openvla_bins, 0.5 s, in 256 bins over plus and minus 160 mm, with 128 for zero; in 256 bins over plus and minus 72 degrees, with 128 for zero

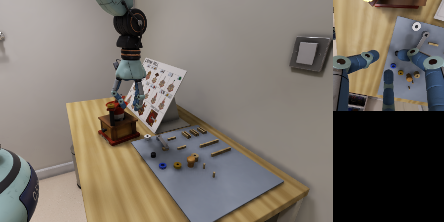R -116 -22 667, -4 93 37, 97 -4 22, 35, tips 0 -26 146, 23 12 147, -22 13 147. Base. Camera 428, 3 -92 -39

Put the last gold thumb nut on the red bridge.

196 174 101 130 123 125 63 128 128 128 128 128 128 128 128 128 128 128 128
